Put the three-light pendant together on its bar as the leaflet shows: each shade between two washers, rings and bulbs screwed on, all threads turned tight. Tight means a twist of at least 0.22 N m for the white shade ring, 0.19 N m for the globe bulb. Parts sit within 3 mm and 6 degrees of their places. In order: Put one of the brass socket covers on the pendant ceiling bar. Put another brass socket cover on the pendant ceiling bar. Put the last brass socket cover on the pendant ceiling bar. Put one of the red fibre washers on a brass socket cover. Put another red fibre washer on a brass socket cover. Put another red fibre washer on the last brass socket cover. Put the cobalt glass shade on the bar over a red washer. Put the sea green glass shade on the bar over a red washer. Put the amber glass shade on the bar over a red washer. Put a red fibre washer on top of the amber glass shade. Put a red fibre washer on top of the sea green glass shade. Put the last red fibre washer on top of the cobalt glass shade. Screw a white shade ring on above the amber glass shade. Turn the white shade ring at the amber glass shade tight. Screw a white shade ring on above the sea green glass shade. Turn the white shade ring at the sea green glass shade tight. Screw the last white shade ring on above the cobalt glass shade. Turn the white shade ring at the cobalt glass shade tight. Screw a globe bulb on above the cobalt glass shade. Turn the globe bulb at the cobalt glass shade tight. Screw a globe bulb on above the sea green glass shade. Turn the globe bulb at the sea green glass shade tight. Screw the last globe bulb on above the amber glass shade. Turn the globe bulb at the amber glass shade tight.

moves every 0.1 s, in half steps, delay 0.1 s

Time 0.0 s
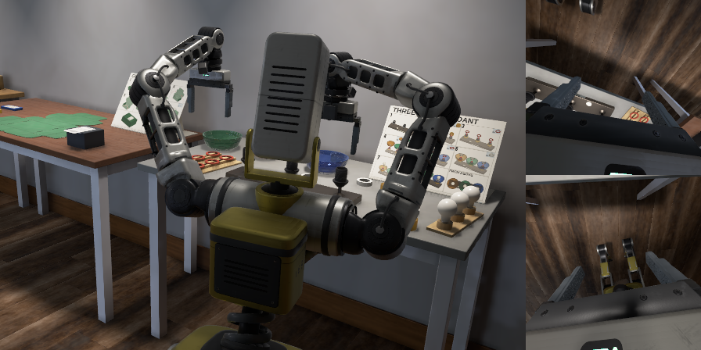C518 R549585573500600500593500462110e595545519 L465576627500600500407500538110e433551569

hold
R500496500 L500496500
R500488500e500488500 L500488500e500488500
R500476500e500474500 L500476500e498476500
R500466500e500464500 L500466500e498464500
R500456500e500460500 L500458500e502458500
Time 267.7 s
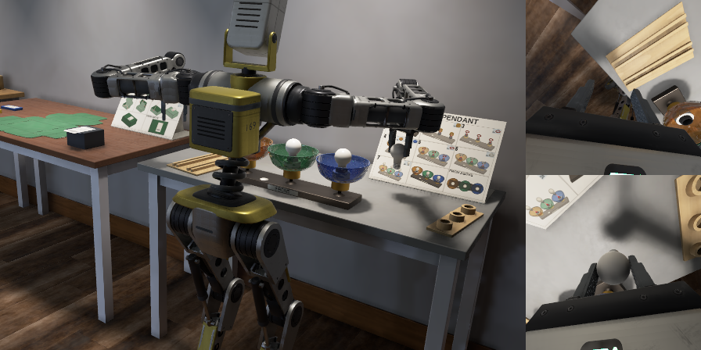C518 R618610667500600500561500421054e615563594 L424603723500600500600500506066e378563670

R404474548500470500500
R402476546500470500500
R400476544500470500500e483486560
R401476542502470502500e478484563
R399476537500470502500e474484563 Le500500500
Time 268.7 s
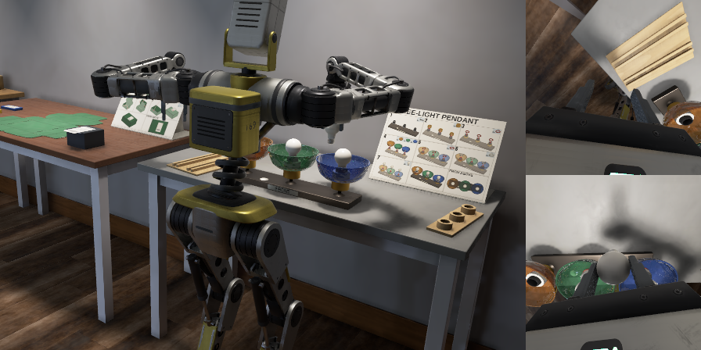C518 R564596689501600500594499466054e603557628 L424603723500600500600500506066e378563670

R393476522500472502500e442468560
R394476520500472500500
R394476518500470500500
R394476518500470500500
R394476518502470500500
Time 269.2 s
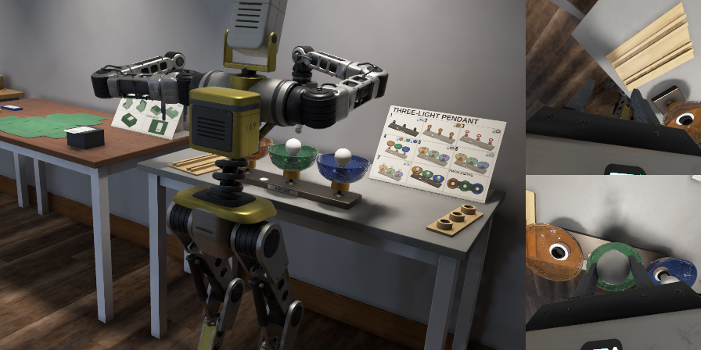C518 R538590694500600500600499490054e587549644 L424603723500600500600500506066e378564670

R392480516502470502500
R392486516500468502500e414474535
R392502518500464500500e411474529
R398522517502460500500e413494527
R417554514502458500500
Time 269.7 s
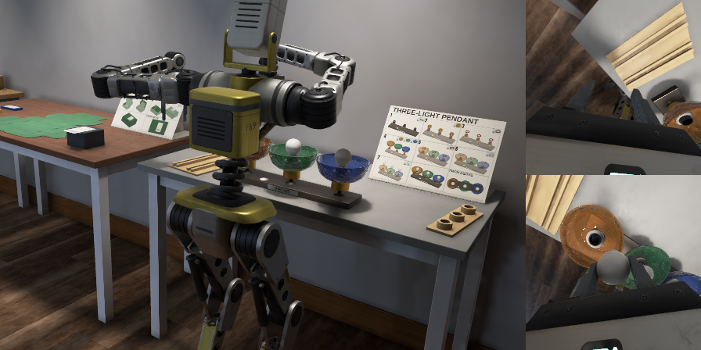C518 R505587700500600500597500525054e564543655 L424603723500600500600500506066e378564670

R442576511500460502500
R469570505500470502500
R488550502502482500500
R498526500502492500500
hold
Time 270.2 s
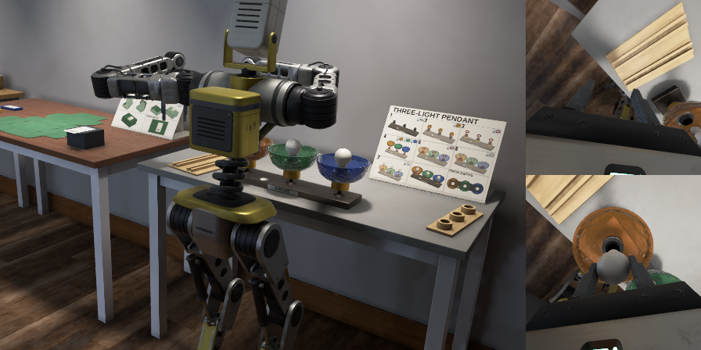C518 R494602702500600500587500549054e553551659 L424603723500600500600500506066e378564670

hold
R500500500
R500502500500500500506
R498514500
R498526500
R498528500
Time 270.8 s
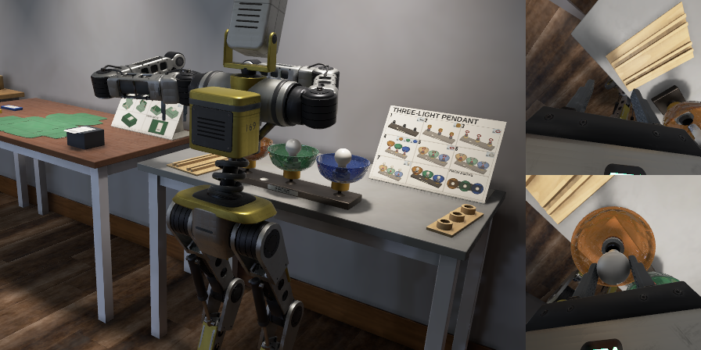C518 R494605701500600500586500550054e553552659 L424603723500600500600500506066e378564670

R500524500
R500518500
R500514500
R500508500
hold
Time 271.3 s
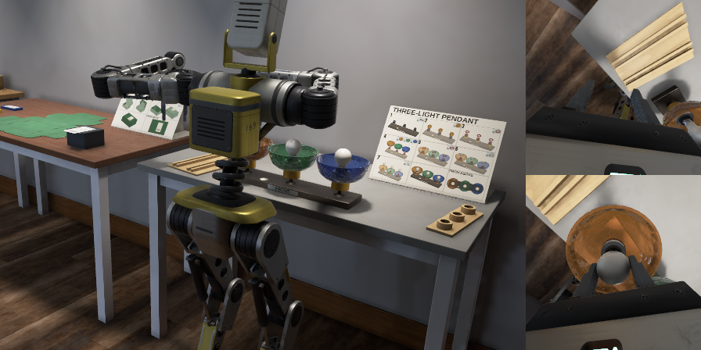C518 R494610702500600500586500550054e553555660 L424603723500600500600500506066e378564670

hold
R502502500500546500500
R502502500500594500500
R502502500500612498500
R502502500500614500500
R502502500500614500500
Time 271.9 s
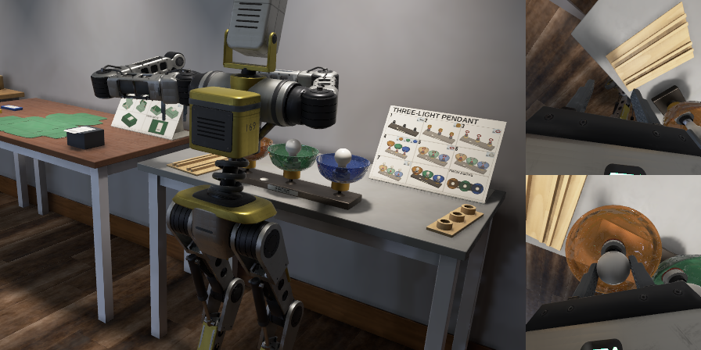C518 R494610702500600500600500498054e553554660 L424603723500600500600500506066e378564670

R502502500500612500500
R502502500500612500500
R502502500500614500500
R502502500500614500500
R500502500500612500500
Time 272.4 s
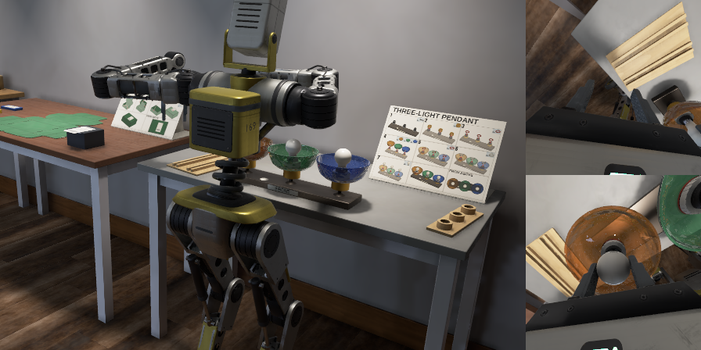C518 R494611701500600500548500412054e553553660 L424603723500600500600500506066e378564670

R500502500500612500500
R500502500500614500500
R500502500500614500500
R500502500500612500500
R500502500500612500500
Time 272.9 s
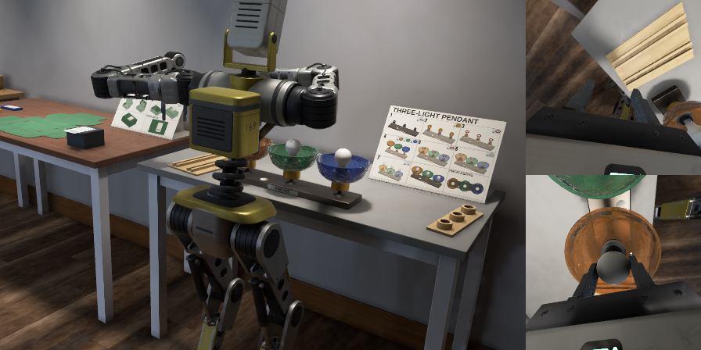C518 R494611701500600500447500415054e553551659 L424603723500600500600500506066e378564670

R502502500500614500500
R500502500500614500500
R500502500500614500500
R502502500500612500500
R502502500500612500500
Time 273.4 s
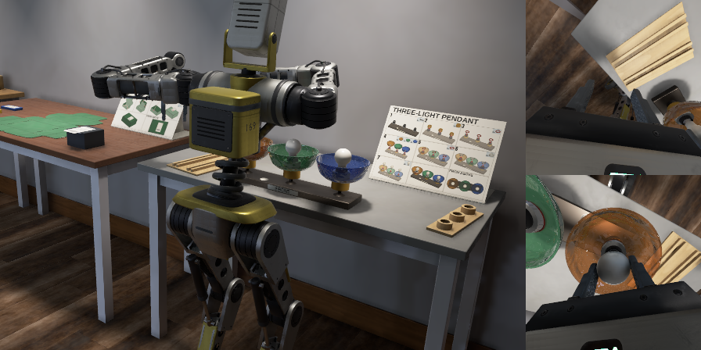C518 R494611701500600500400500505054e552548659 L424603723500600500600500506066e378564670

R502502502500614500500
R502502502500614500500
R502502502500612500500
R502502500500612500500
R502502500500614500500
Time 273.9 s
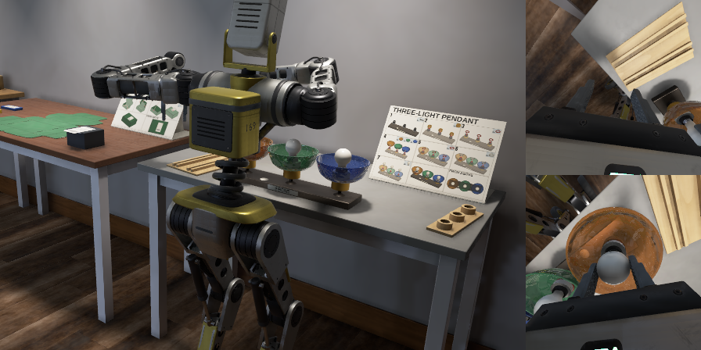C518 R494611701500600500454500589054e551545659 L424603723500600500600500506066e378564670

R502502500500606500500
R502502500500566498500
R502502500500524498500
hold
hold
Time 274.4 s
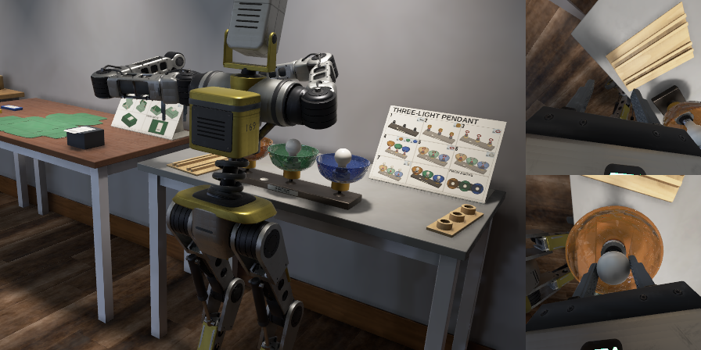C518 R494611701500600500524500597054e550542658 L424603723500600500600500506066e378564670

R502502500500500500511
hold
hold
hold
R498500500500492500500
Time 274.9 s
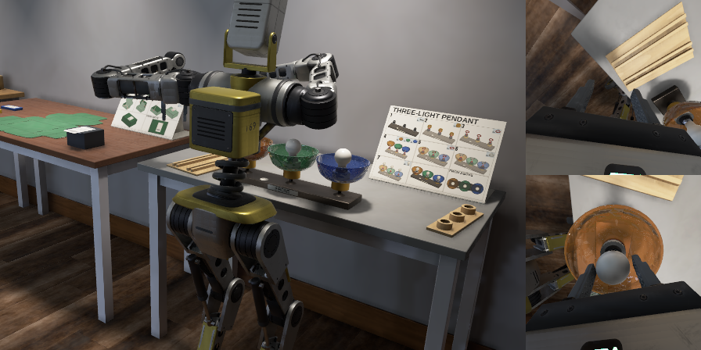C518 R494611701500600500525500597065e550542658 L424603723500600500600500506066e378564670

R500500500500450500500
R500500498500406500500
R500498500500386500500
R500498500500382500500
R500500500500380500500
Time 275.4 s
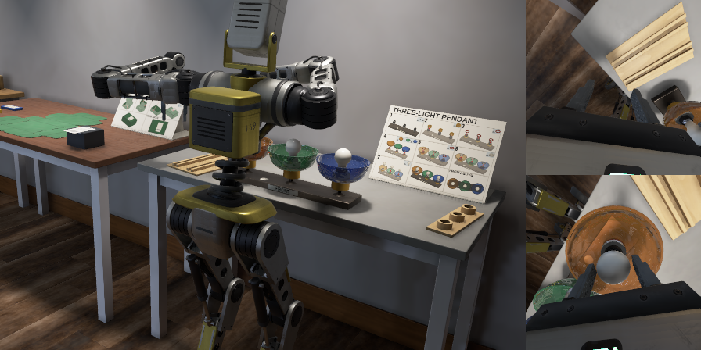C518 R494611701500600500457500590065e551545658 L424603723500600500600500506066e378564670

R500500500500380500500
R502500500500382500500
R502500502500382500500
R500500500500380500500
R498500500500380502500
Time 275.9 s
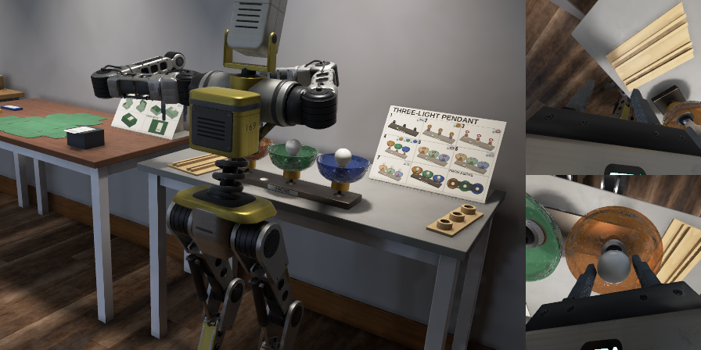C518 R494611701500600499400500502065e552548659 L424603723500600500600500506066e378564670

R500500500500382502500
R502500500500382500500
R500500500500382500500
R498500500500382500500
R500500500500380500500
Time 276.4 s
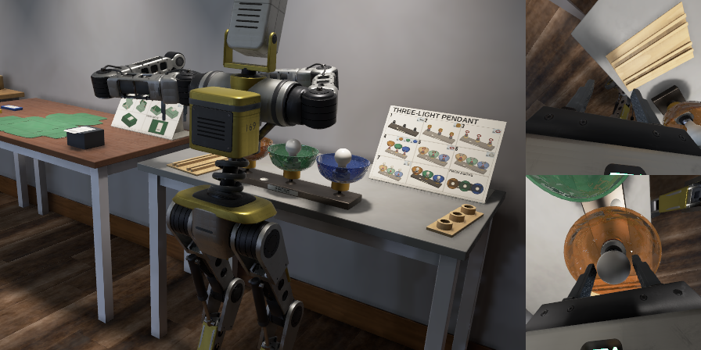C518 R494611701500600499454499411065e553551659 L424603723500600500600500506066e378564670

R500500500500380500500
R500500500500382500500
R500500500500382500500
R500500500500380500500
R500500500500380500500
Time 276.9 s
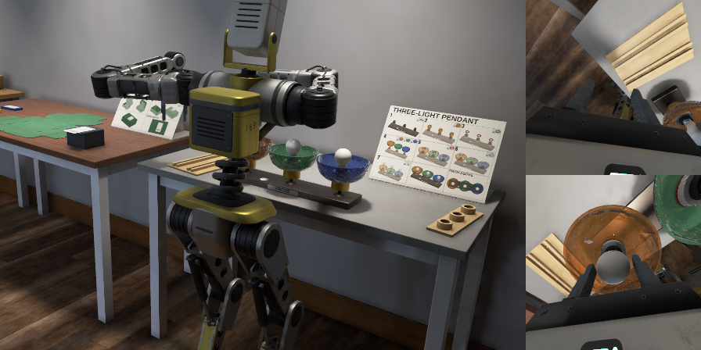C518 R494611701501600500550500413065e553553660 L424603723500600500600500506066e378564670

R500500500500382500500
R500500500500390500486
R500500500500430500500
R500500500498474500500
hold
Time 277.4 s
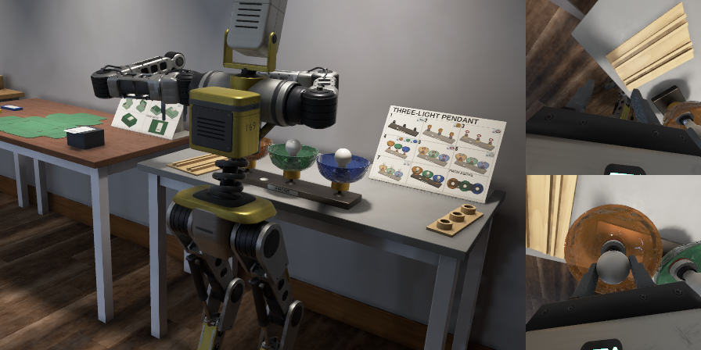C518 R494611701500600501600500493054e553555660 L424603723500600500600500506066e378564670

R500500500500508500496
R500502500500550500500
R500502500500594500500
R500502500500616500500
R500502500500618500500
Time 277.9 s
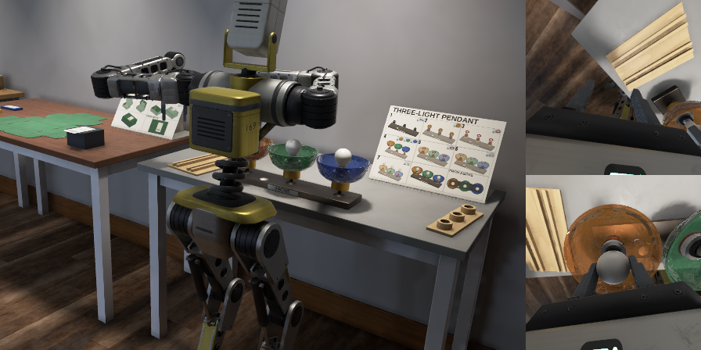C518 R494611701500600500586500449054e553554660 L424603723500600500600500506066e378564670

R500502500500618500500
R500502500500620500500
R500502500500620500500
R500502500500620500500
R500502500500620500500
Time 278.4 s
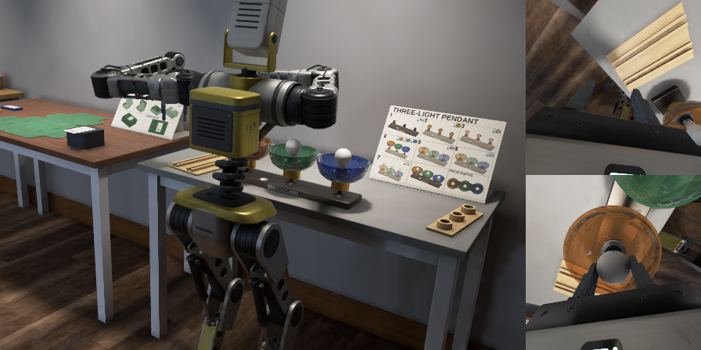C518 R494611701500600500504500400054e553553660 L424603723500600500600500506066e378564670

R500502500500618500500
R500502500500618500500
R500502502500620500500
R500502502500620500500
R500502502500618500500
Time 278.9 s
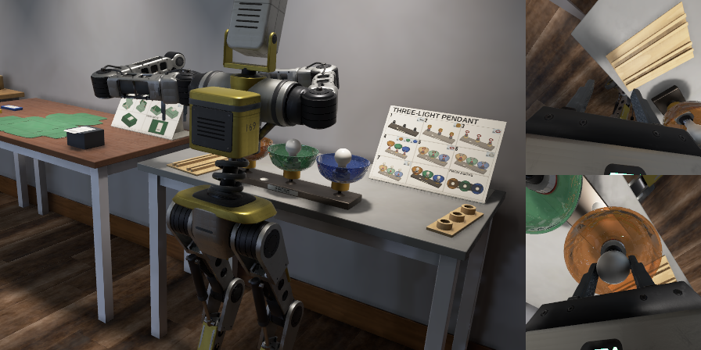C518 R494611701500600500412500452054e553550659 L424603723500600500600500506066e378564670

R500502502500618500500
R500502502500620500500
R500502502500620500500
R502502502500620500500
R502502502500620500500
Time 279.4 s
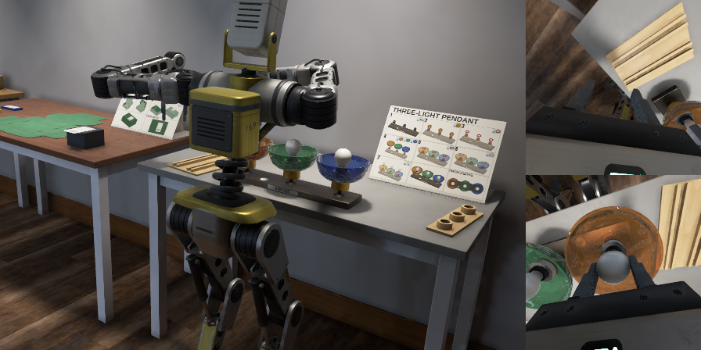C518 R494612701500600500425500566054e552547659 L424603723500600500600500506066e378564670

R502502502500618500500
R502502502500618500500
R502502502500612500500
R502502500500570500500
R502502500500526500500
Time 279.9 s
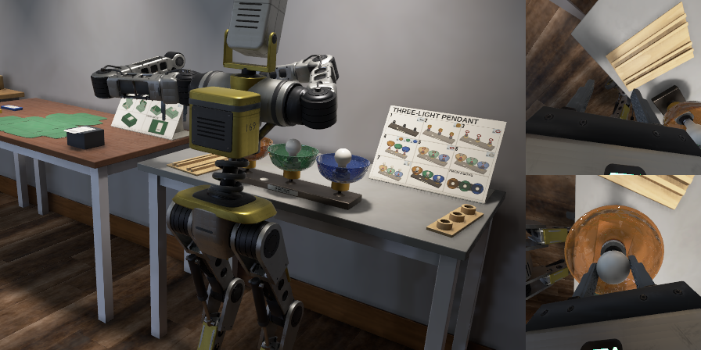C518 R494612701499600500513500599054e551544658 L424603723500600500600500506066e378564670

hold
hold
R502500500500498498511
hold
R500500500500500500500
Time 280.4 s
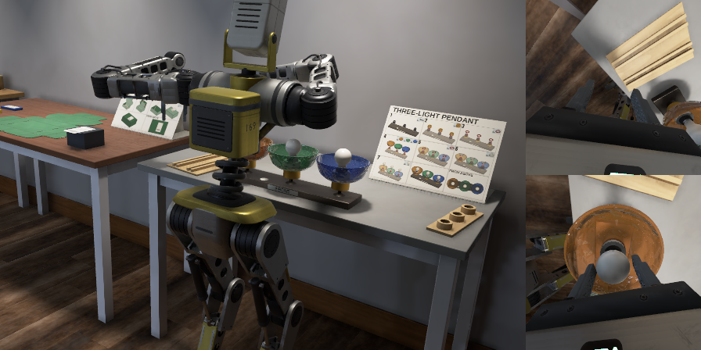C518 R494612701500600500524500597065e551543658 L424603723500600500600500506066e378564670

hold
R498500500500492500500
R500500500500450500500
R500500500500406500500
R500500500500386500500
R500500500500382500500
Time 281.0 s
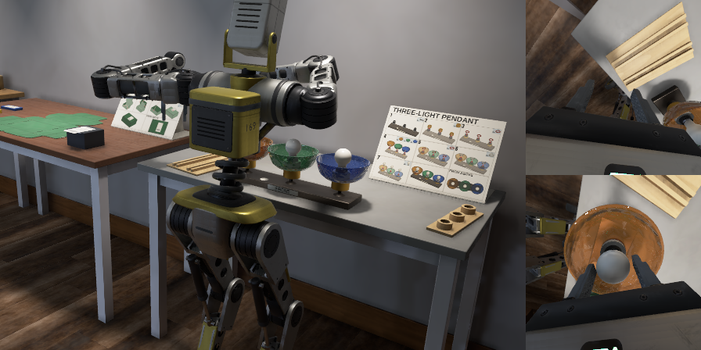C518 R494612701500600500489500599065e551544658 L424603723500600500600500506066e378564670

R500500500500380500500
R500500500500380500500
R500500500500382500500
R500500500500382500500
R500500500500382500500
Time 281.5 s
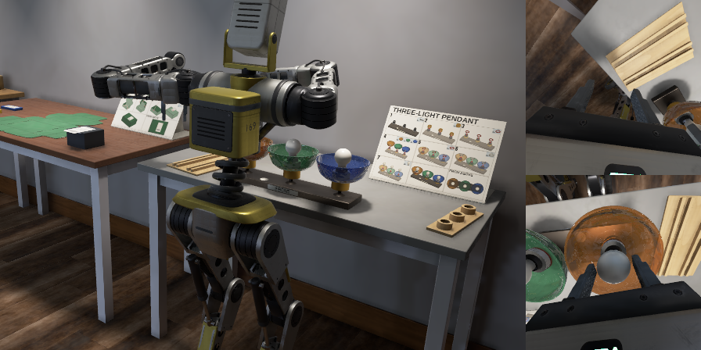C518 R494612701500600500406500534065e552548659 L424603723500600500600500506066e378564670

R500500500500380500500
R500500500500380500500
R500502500500382500500
R500500500500382500500
R500500502500382500500
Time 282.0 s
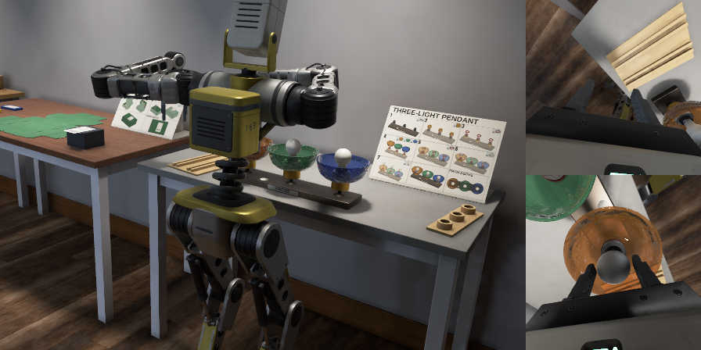C518 R494612701500600500421500439065e553551659 L424603723500600500600500506066e378564670

R500500500500380500500
R500500500500380500500
R500500500500382500500
R500500500500382500500
R500500500500380500500
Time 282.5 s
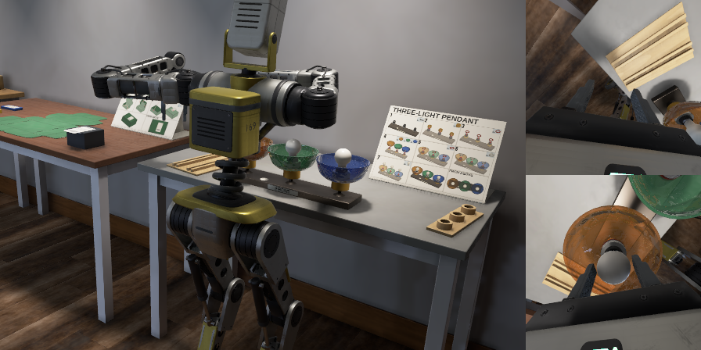C518 R494612701500600500530500405065e553553660 L424603723500600500600500506066e378564670

R500500500500380500500
R500500500500382500500
R500500500500390500486
R500500500500430500500
hold
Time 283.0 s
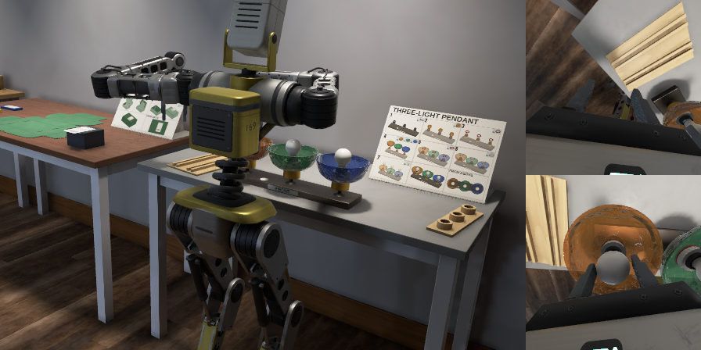C518 R494612701500600501598500482054e553555660 L424603723500600500600500506066e378564670

hold
R500500500498508500496
R500500500498548500500
R500500500500594498500
R500502500500616498500
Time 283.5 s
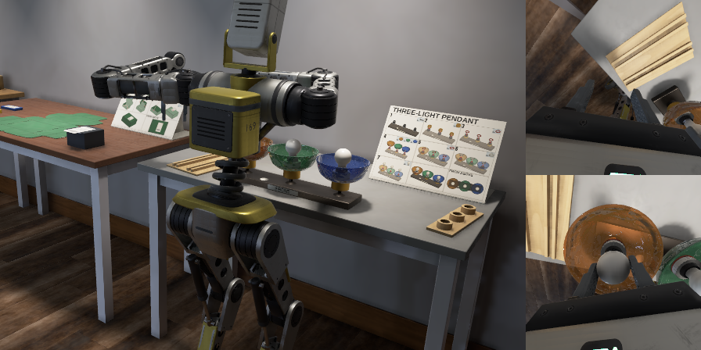C518 R494612701500600500599500487054e553555660 L424603723500600500600500506066e378564670

R500500500500618500500
R500502500500618500500
R500502500500620500500
R500502500500620500500
R500500500500620500500
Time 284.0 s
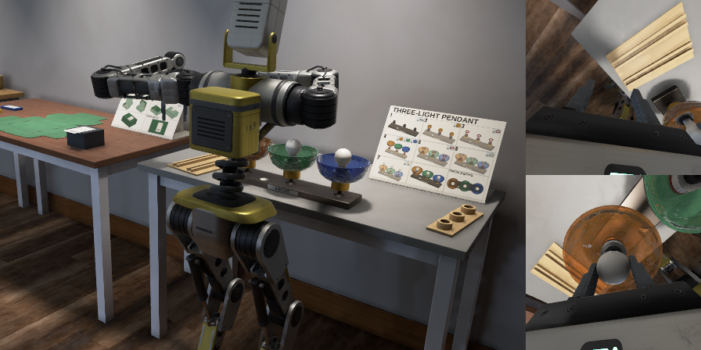C518 R494612701500600500526500403054e553553660 L424603723500600500600500506066e378564670

R500500500500618500500
R500502500500618500500
R500500502500620500500
R500500502500620500500
R500500502500620500500
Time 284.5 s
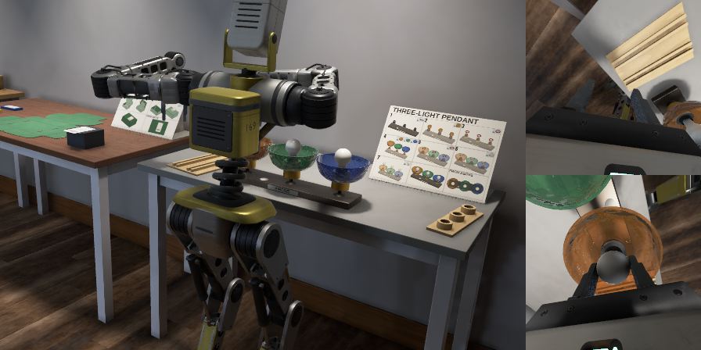C518 R494612701500600500433500426054e553551659 L424603723500600500600500506066e378564670

R500502502500620500500
R500500502500618500500
R500500502500618500500
R502500502500620500500
R502500502500620500500
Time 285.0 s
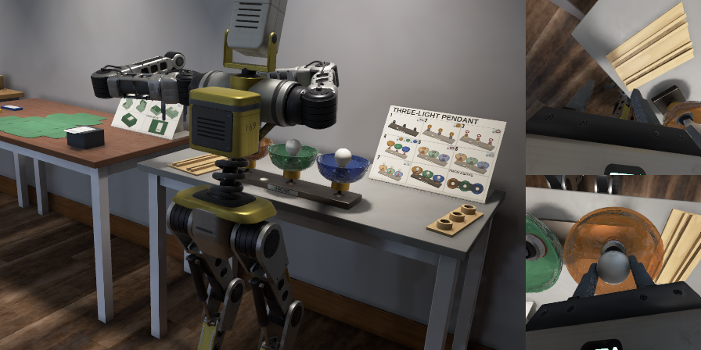C518 R494612701500600500407500538054e552549659 L424603723500600500600500506066e378564670

R502500502500620500500
R502500502500620500500
R502500502500618498500
R502500502500610498500
R502500500500570500500
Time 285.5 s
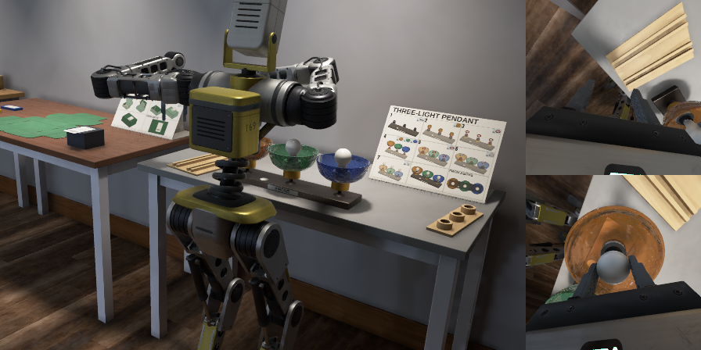C518 R494612701499600500493500600054e551545659 L424603723500600500600500506066e378564670

R502500500500526500500
hold
hold
R502500500500500500511
hold
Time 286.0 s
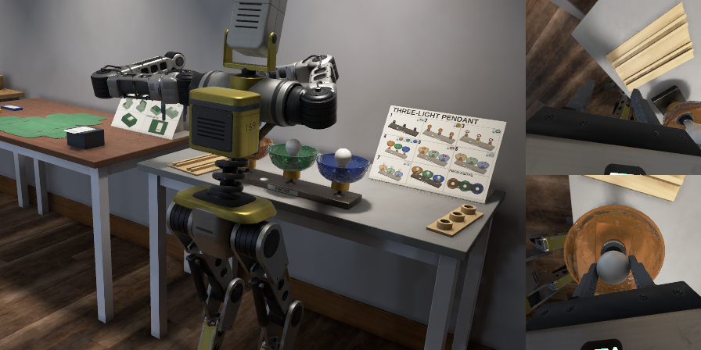C518 R494612701499600500524500597054e551544658 L424603723500600500600500506066e378564670

hold
hold
R500500500500492500500
R500500500500450500500
R500500500500408500500
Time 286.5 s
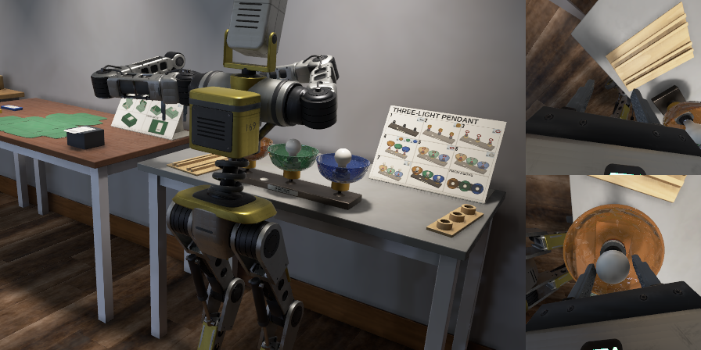C518 R494612701499600500522500598065e551544658 L424603723500600500600500506066e378564670

R500500500500388500500
R500500500500384500500
R500500500502382500500
R500500500500382500500
R500500500500382500500
